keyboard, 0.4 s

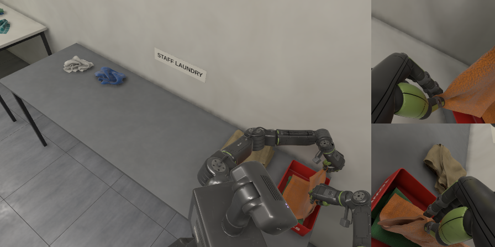R 633 1021 491, 12 98 18, -79 -2 62, 2, tips 12 36 124, 21 52 126, 2 52 127, -12 48 122, -28 49 109. L 760 1019 660, 13 98 17, -83 1 56, 0, tips 17 -36 125, 21 -51 126, 8 -49 126, -13 -47 122, -28 -49 109. Base. Camera 1235, 4 74 67, 100 -6 0

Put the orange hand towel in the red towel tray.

R> d30 f41 s19 x2 L> d29 f40 s20
